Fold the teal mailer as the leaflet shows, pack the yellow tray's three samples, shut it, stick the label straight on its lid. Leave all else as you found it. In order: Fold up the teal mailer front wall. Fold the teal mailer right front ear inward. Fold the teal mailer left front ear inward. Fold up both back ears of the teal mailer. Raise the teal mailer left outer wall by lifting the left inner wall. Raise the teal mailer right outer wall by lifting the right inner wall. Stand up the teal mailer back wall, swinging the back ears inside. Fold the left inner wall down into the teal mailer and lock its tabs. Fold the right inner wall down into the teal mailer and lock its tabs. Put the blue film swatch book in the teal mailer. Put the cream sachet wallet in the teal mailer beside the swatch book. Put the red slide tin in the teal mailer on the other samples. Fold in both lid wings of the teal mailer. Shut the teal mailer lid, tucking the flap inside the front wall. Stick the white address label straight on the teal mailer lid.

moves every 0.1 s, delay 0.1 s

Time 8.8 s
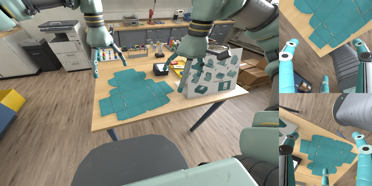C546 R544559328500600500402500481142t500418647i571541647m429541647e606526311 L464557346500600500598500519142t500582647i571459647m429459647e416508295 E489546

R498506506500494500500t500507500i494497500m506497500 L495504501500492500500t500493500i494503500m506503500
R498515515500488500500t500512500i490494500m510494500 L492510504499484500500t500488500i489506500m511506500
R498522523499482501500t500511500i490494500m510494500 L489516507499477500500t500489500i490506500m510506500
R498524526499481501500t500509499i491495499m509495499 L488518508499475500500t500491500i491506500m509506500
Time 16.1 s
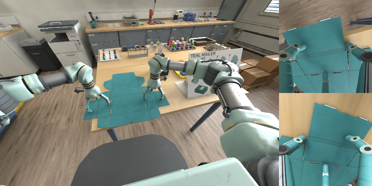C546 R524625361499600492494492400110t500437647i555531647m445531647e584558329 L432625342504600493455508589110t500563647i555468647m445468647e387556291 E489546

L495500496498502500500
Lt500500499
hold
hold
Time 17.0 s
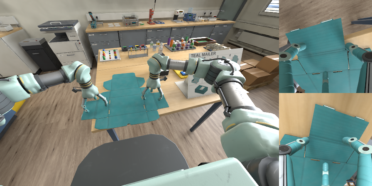C546 R522621358499600492491492401089t500448647i545526647m455526647e586555328 L431623341504600491457509590110t500563646i555468647m445468647e387554290 E489546

R482497467508515504500t500504500i490494494m510494494 L513488503502503500500
R480499466509516504500t500505500i489494490m510494490 L520493506502505500500
R479500466509516504500t500511494i490494489m510494488 L523496508502507501500
R479500465509516504500t500512490i496498494m504498494 L525496509502507501500
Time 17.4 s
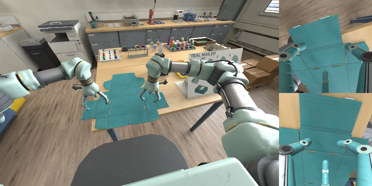C546 R516620349494600502475501403064t500454646i531518638m468518639e587558328 L435619343503600493460508591110t500563647i555468647m445468647e390552293 E489546

R479500465509516505500t500512488i497498496m503498496 L526497509502507501500
R479500465509517505500t500509495i497498498m503498498 L526496509503507501500
R479500465509517504500t500508501i490494494m511494494 L527497509503508501500
R479500465509517504500t500497502i500500499m501500500 L527497509503508501500
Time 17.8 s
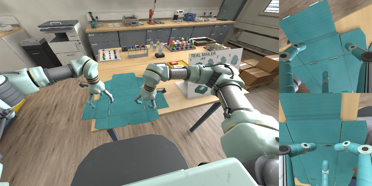C546 R509620338491599514458509410045t500469635i526515632m474515633e584562329 L443618346502600495467505594110t500563647i555468647m445468647e396551297 E489546

R479500465509516504500t500498496i503502501 L526497509502508500500
R479500465509516504500t500499495m495503502 L526497509502507500500
R478500465509516504500 L526497510503507500500
R478500465509517504500 L526497509503507501500
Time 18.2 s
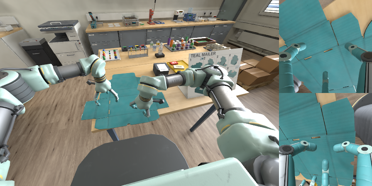C546 R503620328490596525442515420046t500469633i526515632m474515633e574563331 L451618350501600497475503597110t500563647i555468647m445468647e402551302 E489546

R478500464510517505500e448495509 L525498509503507501500
R478500465510517505500e441488507 L518507506
R480501467509515504500e439484504 L510517503501503500500
R485509476506511503500e454493501 L504523499
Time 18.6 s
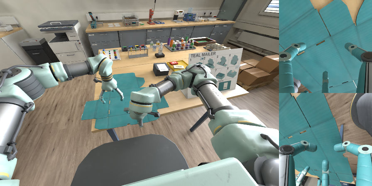C546 R496621317491592537428520434046t500469632i527516632m473516633e556561334 L458619353500600500482500598110t500563647i555468647m445468647e408552305 E489546

R492518486e473500499 L500521499
R497526495e489504499 L500517499
R501528500500501500500e495503499 L501513499
R501521500e498502500 L501509499
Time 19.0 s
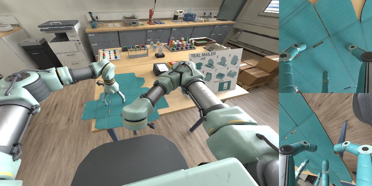C546 R493626313492591542423521440046t500469632i527516632m473516633e548560334 L459625353500600500483500598110t500563647i555468647m445468647e409556305 E489546

R501511500 L501506498
hold
hold
Li498500501
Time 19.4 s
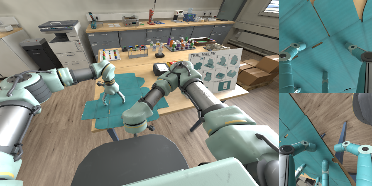C546 R493630314493591542423521440046t500469632i527516632m473516632e548560334 L459626353500600500483500598110t500563647i556468646m446468646e409556305 E489546

Lt500501500
R500500503 L500508498
R499499508 L500512498m498501501
R497498513t500500501 L500514498i497501501
R497496514m500500501
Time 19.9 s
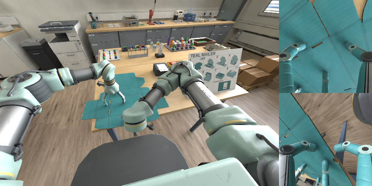C546 R492630316493591542423521440046t500469632i527516632m473516632e549560335 L459626354500600500483500598110t500563647i556468646m446468646e409556306 E489546

R497493512
R498488510
R498481509i499499500 Li496501501
R498472511
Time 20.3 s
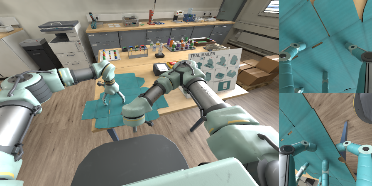C546 R492628319493591541423521440048t500469633i529517633m473516633e551559335 L459626354500600500483500598110t500563647i556468646m446468646e409556306 E489546

R497466514t500500499i497498499
R496464520i495497498 Lm497501501
R497467525i493496497 Li495501502
R498472531i492496496
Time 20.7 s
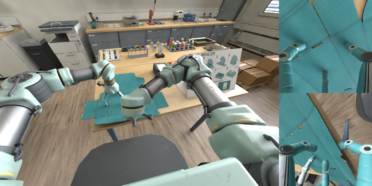C546 R491618324493591541423521440050t500469632i532518634m473516633e554552335 L459626354501600500483500598110t500563647i556468646m446469646e409556306 E489546

R501479535i491495496
R504486537i491495497
R506492535i491494497
R507497530
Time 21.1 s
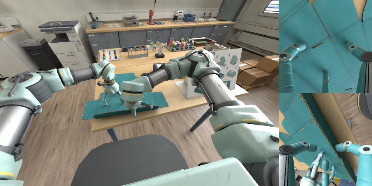C546 R491613335493591541423521440047t500469632i527518633m473516633e560549335 L459626354500600499483501598110t500563647i555468646m445469647e409556306 E489546

R505499522i494493497
R504500514 Li495502501
hold
Ri497496499 Lm497500500
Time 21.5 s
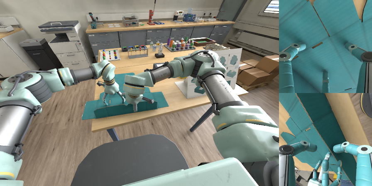C546 R493612340493591541423521440044t500469632i524514631m473516633e564549335 L459626354500600499482501598110t500563647i555468646m445469647e409556306 E489546

Ri498496500 Li495502502
Ri499497500
R500500503 Lm498499501
R502503510i500498500
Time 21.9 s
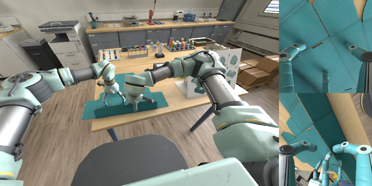C546 R493612340493591541423521440044t500469632i524514631m473516633e564549335 L459626354500600499482501598110t500563647i555468646m445469646e409556306 E489546

R504506519i501498500 Li494502502
R506509523e510506499
R507510521i501498501e510505499
R505508514 Lt500501499
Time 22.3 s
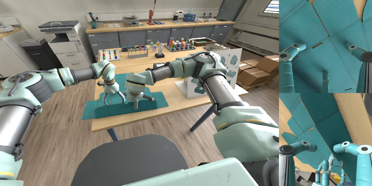C546 R494614346493591541423521440046t500469632i526515632m473516633e566550334 L459626354500600499482501598110t500563647i555468647m445469647e409556306 E489546

hold
Ri500497500 Li494503501
Lt500500501
Lt500499501
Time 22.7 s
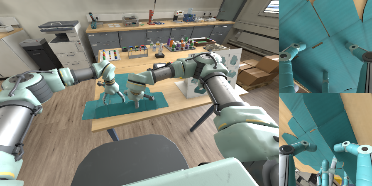C546 R494616347493591541423521440046t500469632i526515633m473516633e567551334 L459626354500600499482501598111t500564646i555468646m445469647e409556306 E489546

hold
R499498495t500496505i509502510m492504509
R497493486t500487513i515506515m489506512
R494491475500499500500t500475513i528513515m482511511
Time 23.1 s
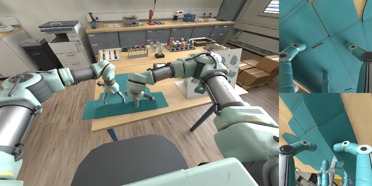C546 R494615346492591541423521440059t500463639i532517641m466519641e566550334 L459626354500600499482501598111t500564646i555468646m445469647e409556306 E489546

R493492468t500474508i534519507m480512506
R492491466500499499500i527516500 Lt500498500m498499500
R493488470499498498500i511508497m491505500 Li493504502
R499482477498496496500i494499498
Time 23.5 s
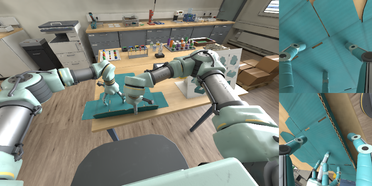C546 R492612336493591541423521439116t500438647i566536647m447531647e561547334 L459626354500600499482501598111t500563646i555468646m445468646e409556306 E489546

R508476484497493494500i490496499 Lt500498501
R520475489496490493500i492497500
R530479491496489492500 Lm498499501
R538487490495489492500
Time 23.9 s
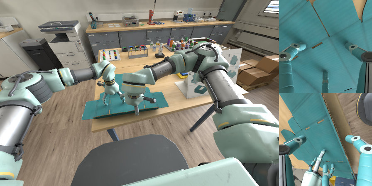C546 R496605331495592538431524432110t500438647i556532647m445532647e564541334 L459626354500600500482500598111t500563647i555468646m445468646e409556306 E489546

R541493489495489491500 Li493505502
R543497489495490491500
R544499489495490491500 Lt500498500
R544499489496490491500
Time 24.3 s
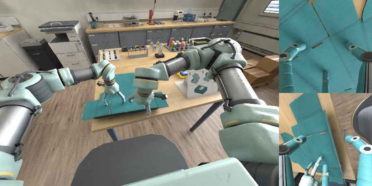C546 R509603328500595533442526423110t500438647i555532647m445532647e575538331 L459626354500600500482500598111t500563647i555468646m445468646e409556306 E489546

R544499488496489491500 Li492505502
R543499488495489491500
R543499488493490491500
R543501489491490490500 Li492506502m497500501
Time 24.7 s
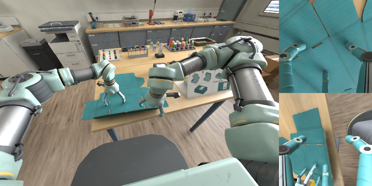C546 R523603324505596528454527416110t500438647i555532647m445532647e587536327 L459626354500600499482501598111t500563647i555468647m445468646e409556306 E489546

R542503489490490490500e532493483
R539509490489491490500e528499486
R533517491490492491500e522505490
R524524496493494494500e514513495 Lt500497500
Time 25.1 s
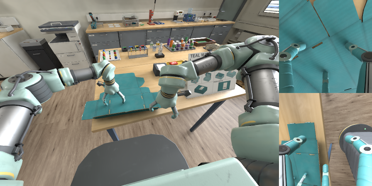C546 R536605321513597518465522409110t500438647i555532647m445532647e596535322 L459626354500600499482501598111t500564647i555468647m445469647e409556306 E489546

R513528503498496497500
R504528509502498499500
R499529512504499501500 Li491506501
R497528513505499501500
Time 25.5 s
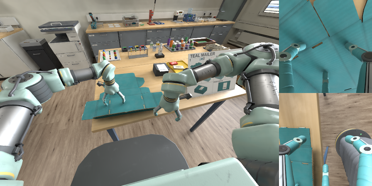C546 R540615322515597518469522407110t500438647i555532647m445532647e598540322 L459626354500600499482501598110t500563646i555468647m446469647e409557306 E489546

R497528513506499502500
R497523511 Li491506502
R498515507503499501500 Lt500497501
Lm497499501
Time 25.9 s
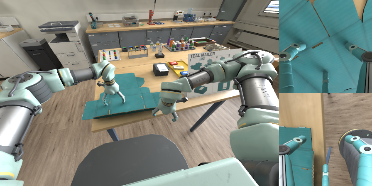C546 R539623326513596523470526408110t500438647i555532647m445532647e597546323 L459626354500600499482501598110t500563646i555468646m445469647e409557306 E489546

hold
hold
Li491507502
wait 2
R500500501 Li490507501
R499500502
Lm497499500
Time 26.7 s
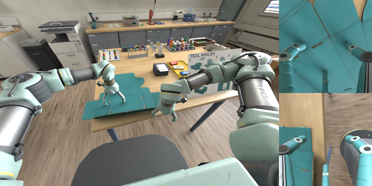C546 R539623326513596523470526408110t500438647i555532647m445532647e597546323 L459626354500600499482501598110t500563647i555468647m446469647e408557306 E489546

hold
hold
hold
R503499513
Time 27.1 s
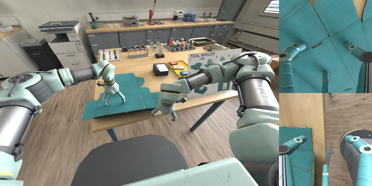C546 R539623327513596523470526408110t500438647i555532647m445532647e597546324 L459626354500600500482500598110t500563647i555468646m445469646e408557306 E489546

R506497526 Lt500497500
R505493537
R499489539 Li490508502
R489485537
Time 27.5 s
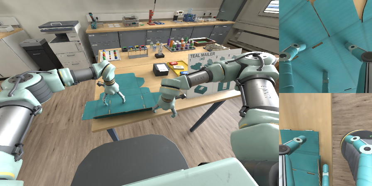C546 R540622336513596523470526408110t500438647i555532647m445532647e599545322 L458626354500600499482501598110t500563647i555468646m445469646e408557306 E489546

R481484534 Li489508502
R473486529497498502500
R468489525494495503500m499498500
R467493520490489504500
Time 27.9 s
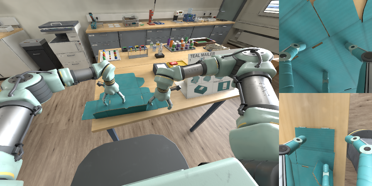C546 R533618345512597521472523407110t500438647i555532647m447532647e594543325 L459626354500600499482501598110t500563647i555468646m445469646e409557306 E489546

R467497517488484503500
R469501513487480504500m498499500
R469503509488478504500
R469505504489478505500
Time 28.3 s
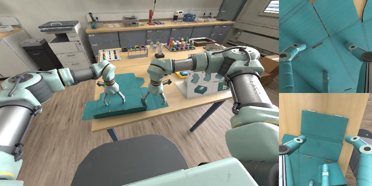C546 R523618350505599509490510401109t500438647i555532647m446530647e587544328 L459626354500600499482501598110t500563647i555468646m445468646e409557306 E489546

R470507500490478504500m498501499 Lm497499501
R472508495493480503500e477504508
R476508492496482502500 Li488509502
R483510492498488501500 Lt500498500
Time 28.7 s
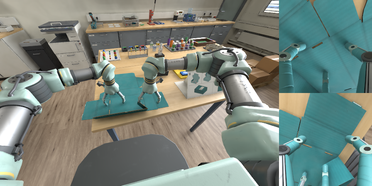C546 R514620349500600501512501401110t500438647i555532647m445531646e580545331 L459626354500600499482501598110t500563647i555468646m445469647e409556306 E489546

R491513494m499501500
R496516497 L501515498
R499518499
R500518500m499502500
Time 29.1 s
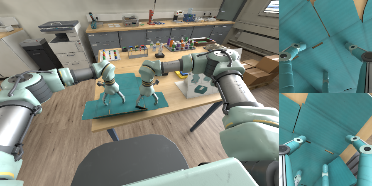C546 R512624347500600500518500402110t500438647i555532647m445531646e578548332 L459626354500600499482501598110t500563646i555468647m445469647e409556306 E489546

R501518500
R500513500m500501500 Lt500498501
Rt500499500
Ri498499501
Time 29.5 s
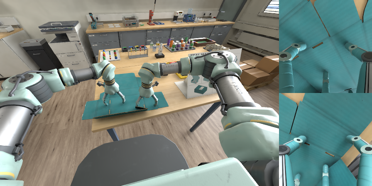C546 R511626348500600500517500402111t500438647i556532646m445532646e577549333 L459626354500600499482501598110t500563647i555469647m445469647e409557307 E489546

Ri498499501 Lm498497500
Rm500500501 Li488507502
Ri497498501
Rm501500501 L501503499502499501500
L501483498503495502500
R502512500500499500500t500498500i496498502 L501462498505492503500t500499500
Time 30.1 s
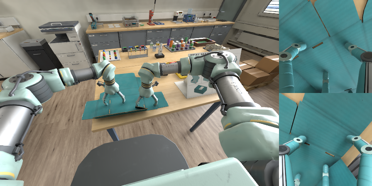C546 R511626348500600500517500402111t500438647i556533646m445533646e577549332 L459625354499600500481500598107t500561647i551472648m444468647e409556307 E489546

R502512499i496497502m501499501 L501441499506489503500t500501499i494503500m500499500
L497437490506488503500i506496499m502501500
Ri496495502m501498501 L489447475506488503500i510494499
Rt500497500i496495502m502498501 L481464459505488504500t500501500i509494499
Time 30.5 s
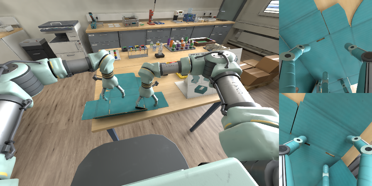C546 R511626348500600500518500402111t500438647i556533646m444532646e577549332 L458608351495600506469493595106t500562646i550472648m445468647e406544304 E489546

Rt500497500i495495502 L474480448505489504500
Rt500497500 L472491442505488504500i502498499
Rt500497500 L470498439505488504500m500501500
Ri495495502 L471499438505488504500
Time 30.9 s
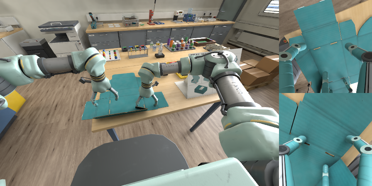C546 R511626348500600500518500402111t500438646i556533646m445532646e577549332 L449603335490599512457485589110t500563646i554469647m445468647e393540296 E489546

Rm503498502 L471500437504488504500e463503470
Rt500497500i494495502 L471500438504488504500
Rt500497500 L471500438504488504500
Rt500497500i494494501 L472506442502489504500
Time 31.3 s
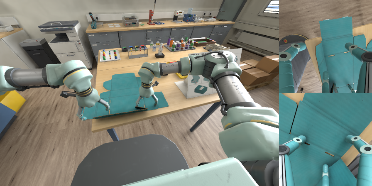C546 R511626348500600499518499402112t500437646i556532647m445532647e577549332 L440603315484598515447479582110t500563646i554468647m445469647e382541286 E489546

Rt500502501i495496501m504498501 L475517448498489503500
Rt500506501i491495501m509495501 L480527463496490503500
Rt500510500i487493501m512493500 L488532483498494502500
Rt500509500i488493501 L493531500501497501500
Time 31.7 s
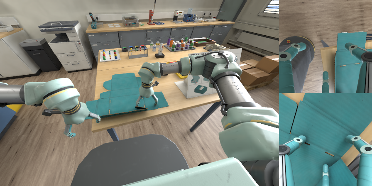C546 R511626348500600500518500402111t500438647i556533646m446532647e578549332 L433610302480597512439478576110t500563646i554468647m445469647e377545281 E489546

L497529509503500500500
Rt500504500i490494501m506496501 L498528512503501500500
Rt500502500i494495501m503498501 L499528513504501500500
Rt500501500i496496501m501499501 L499524511
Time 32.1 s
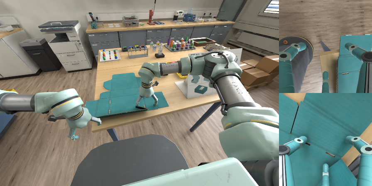C546 R511626348500600500518500402106t500440646i554532646m449530646e578549332 L431619304480597515439475575110t500563646i554468647m445469647e376551281 E489546

Rt500500501i497497501
Ri498498501m500500501 L500506504
Rt500499500i499498501m499500501
hold
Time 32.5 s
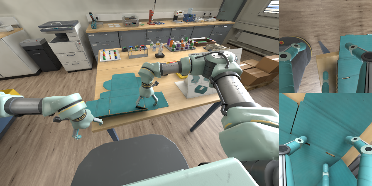C546 R511626348500600500518500402105t500440647i553532646m449530646e578549332 L431623306480596517439474575110t500563646i554468647m445469647e376554281 E489546

Ri500499501
Rt500498500m498501501
hold
hold
L502500501
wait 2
